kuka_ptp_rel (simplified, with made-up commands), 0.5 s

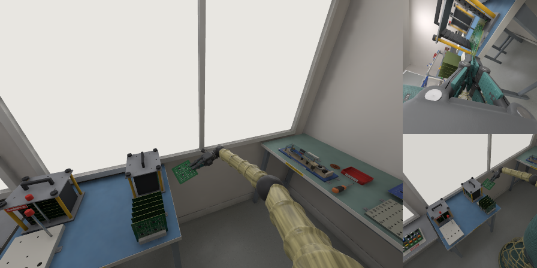R joints 64 28 112 39 146 93 -22, 911 -175 933, -26 95 -19, 21 -14 -97, 1. Torso joints 739. Base. Camera 138 -25 1615, 85 -23 -48, -26 -97 0

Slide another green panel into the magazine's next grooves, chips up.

PTP_REL {A1 -5.61, A2 -5.49, A3 7.29, A4 -1.82, A5 2.78, A6 -7.33, A7 6.75}
GRIP(0.0)
SET_torso({t1 -0.8})
